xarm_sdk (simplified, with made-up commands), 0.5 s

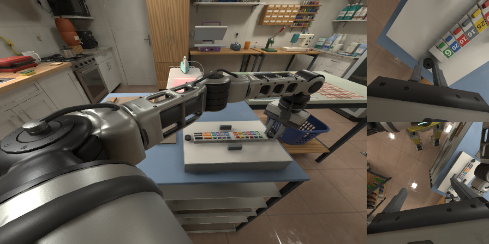R 279 -42 443, 0 0 -100, 0 100 0, 110. L 597 88 79, 0 0 -100, 15 99 0, 25. Base. Head 48 39. Camera 97 64 423, 52 58 -63, 74 -67 0
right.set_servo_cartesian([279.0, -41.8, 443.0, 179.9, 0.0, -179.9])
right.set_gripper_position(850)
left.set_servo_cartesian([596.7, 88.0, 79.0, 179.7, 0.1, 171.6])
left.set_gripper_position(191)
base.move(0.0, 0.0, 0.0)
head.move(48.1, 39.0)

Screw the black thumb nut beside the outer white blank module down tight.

right.set_servo_cartesian([278.8, -41.8, 442.9, 179.9, 0.0, -180.0])
left.set_servo_cartesian([593.8, 85.2, 77.9, 179.9, -0.3, 115.1])
left.set_gripper_position(154)
base.move(-0.1, 0.0, 0.0)
head.move(48.1, 38.9)
